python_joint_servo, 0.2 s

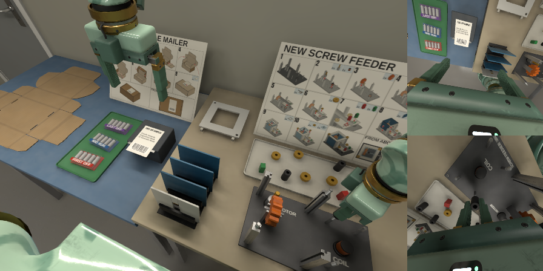R joints 99 47 -109 121 -123 89 -13, 396 -193 946, 0 0 -100, -87 49 0, 19. L joints 130 63 -108 119 147 -115 92, 394 293 1134, 0 0 -100, 0 -100 0, 110. Torso joints 351. Base. Camera 132 31 1384, 59 26 -76, 39 -92 0
right.servo_j([1.731, 0.821, -1.897, 2.108, -2.153, 1.558, -0.221])
right.gripper.move(0.019)
left.servo_j([2.270, 1.105, -1.891, 2.075, 2.560, -2.002, 1.602])
left.gripper.move(0.110)
torso.move(0.351)
base.move(0.000, 0.000, 0.000)

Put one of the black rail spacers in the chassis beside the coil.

right.servo_j([1.714, 0.820, -1.903, 2.104, -2.168, 1.544, -0.213])
right.gripper.move(0.000)
